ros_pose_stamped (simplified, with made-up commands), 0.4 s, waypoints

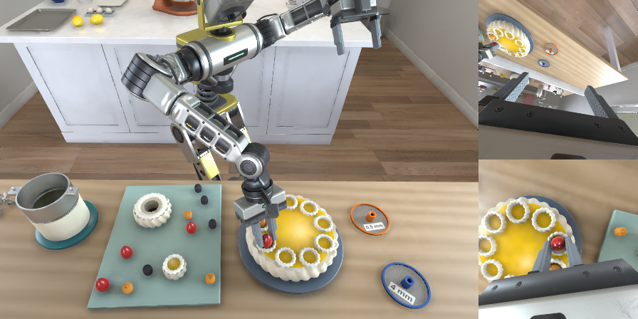R 579 -374 91, 36 -11 -93, -28 -96 0, 28. L 480 105 385, 56 -26 -79, 42 91 0, 110. Camera 768 -677 692, -49 52 -70, 72 69 1
right_pose: {position: {x: 0.5792, y: -0.3742, z: 0.0908}, orientation: {x: 0.972, y: -0.137, z: 0.188, w: 0.028}}
right_gripper: {position: 0.0276}
left_pose: {position: {x: 0.4804, y: 0.1051, z: 0.3846}, orientation: {x: 0.203, y: 0.923, z: -0.070, w: 0.320}}
left_gripper: {position: 0.1100}

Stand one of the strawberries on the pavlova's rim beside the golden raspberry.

right_pose: {position: {x: 0.5788, y: -0.3744, z: 0.0888}, orientation: {x: 0.972, y: -0.138, z: 0.188, w: 0.024}}
right_gripper: {position: 0.0375}
left_pose: {position: {x: 0.4802, y: 0.1050, z: 0.3848}, orientation: {x: 0.204, y: 0.923, z: -0.070, w: 0.320}}
